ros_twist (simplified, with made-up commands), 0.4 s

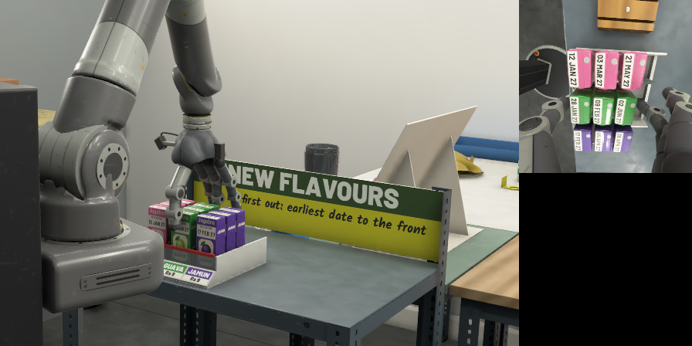R 484 302 123, 2 1 -100, 95 32 2, 118, tips 0 -74 177, 30 103 172, 0 68 178, -30 103 172. Base. Camera -526 -1129 560, 62 76 -20, 78 -63 3

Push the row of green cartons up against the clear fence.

twist: {linear: {x: -0.003, y: -0.002, z: 0.140}, angular: {x: 0.02, y: -0.04, z: -0.07}}
gripper: {position: 0.123}
thumb: {thumb_x: 0.000, thumb_y: 0.016, thumb_z: 0.001}
index: {index_x: 0.000, index_y: 0.028, index_z: -0.023}
middle: {middle_x: 0.000, middle_y: 0.000, middle_z: 0.000}
ring: {ring_x: 0.000, ring_y: 0.030, ring_z: -0.025}
cmd_vel: {linear: {x: 0.000, y: 0.000}, angular: {z: 0.000}}
